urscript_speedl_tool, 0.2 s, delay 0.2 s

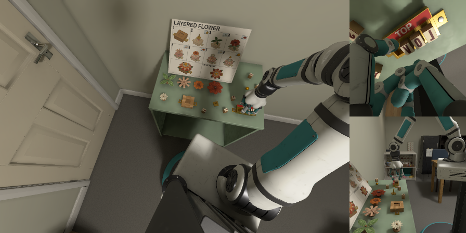R 395 719 325, -2 100 -7, -16 -7 -98, 32, tips 0 -36 148, -20 7 93, 11 15 147, -11 15 147, 13 4 122. Base. Camera 781, 0 93 36, 100 0 0

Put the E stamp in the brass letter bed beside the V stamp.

speedl(in_tool([-0.241, -0.006, 0.002, 0.07, 0.01, -1.23]), a=5)
rq_move(206)
set_thumb([0.000, 0.000, 0.000])
set_index([0.000, 0.000, 0.000])
set_middle([0.000, 0.000, 0.000])
set_ring([0.000, 0.000, 0.000])
set_little([0.000, 0.000, 0.000])
set_base([0.000, 0.000, 0.00])
